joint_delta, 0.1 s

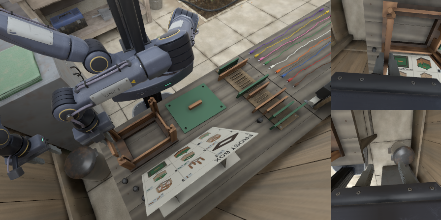R joints 80 21 48 100 -38 59 -26, 340 -500 200, 0 0 -100, 17 -99 0, 56. L joints -36 78 54 59 -68 88 -85, 387 -266 231, 13 2 -99, -16 99 0, 8. Torso joints 581. Base. Camera 646 -93 777, -46 11 -88, 39 92 -9

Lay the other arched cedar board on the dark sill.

L501504497503498494503492 B500500500
